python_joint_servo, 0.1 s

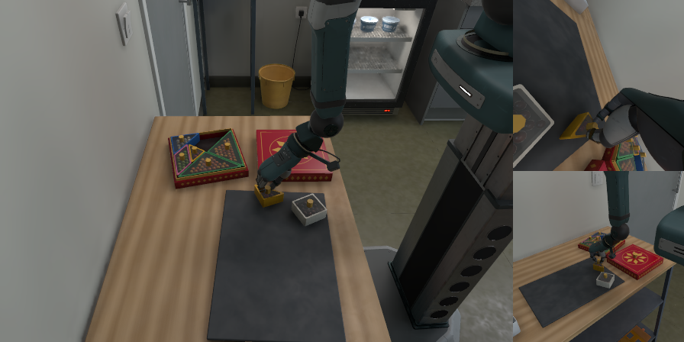R joints -3 69 118 -48 -27, 514 22 895, 14 -26 -95, 91 41 2, 2, tips 16 35 125, 16 61 125, 7 43 65. Torso joints 880. Base. Camera 604 692 1564, -6 -74 -67, -100 7 2
arm.servo_j([-0.051, 1.198, 2.054, -0.832, -0.466])
arm.gripper.move(0.002)
arm.move_thumb(0.016, 0.035, 0.125)
arm.move_index(0.016, 0.061, 0.125)
arm.move_middle(0.007, 0.043, 0.065)
torso.move(0.880)
base.move(0.000, 0.000, 0.000)

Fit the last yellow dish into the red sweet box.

arm.servo_j([-0.054, 1.201, 2.057, -0.848, -0.542])
arm.gripper.move(0.000)
arm.move_thumb(0.016, 0.041, 0.123)
arm.move_index(0.017, 0.055, 0.124)
